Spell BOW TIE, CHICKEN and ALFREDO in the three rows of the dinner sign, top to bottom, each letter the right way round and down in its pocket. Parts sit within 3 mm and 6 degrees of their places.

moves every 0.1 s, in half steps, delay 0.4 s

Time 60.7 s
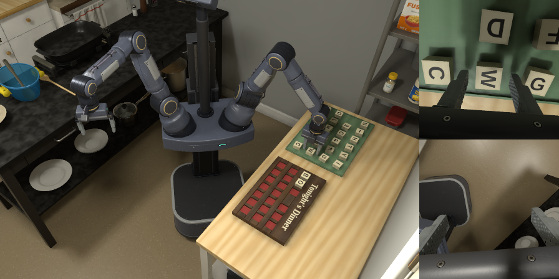C545 R384763521500600500401500488110e418704592 L614829551500600500581500442054e568711572

L501498503500500500470
hold
hold
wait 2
L499500502
L499490502
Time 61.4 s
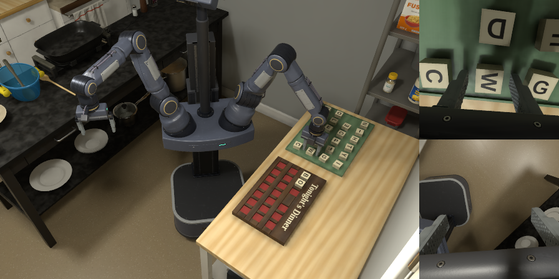C545 R384763521500600500401500488110e418704592 L614831551500600500581500442053e569712571

L499472502
L493452489
L482436465
L471444437
L459466414500502500500
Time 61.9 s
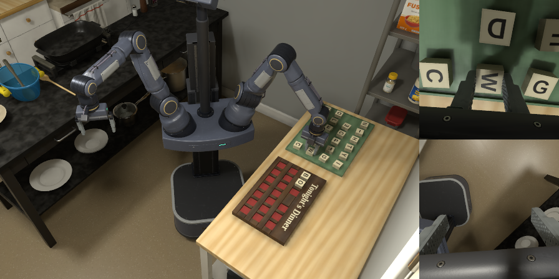C545 R384763521500600500401500488110e418704592 L614830551500600500582500442033e568711572

L452488400
L449496396499502502500
L450498394499502502500
L451500397
L452500400
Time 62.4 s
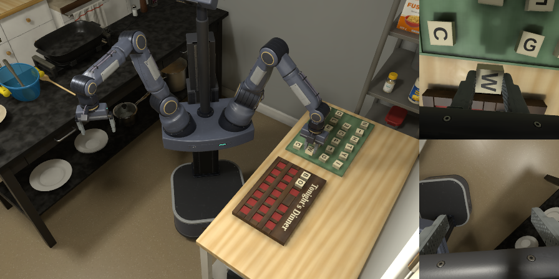C545 R384763521500600500401500488110e418704592 L607817536501600500581500441033e558709571

L452500402497502501500
L458508413
L465520427500502500500
L477524450
L488524474
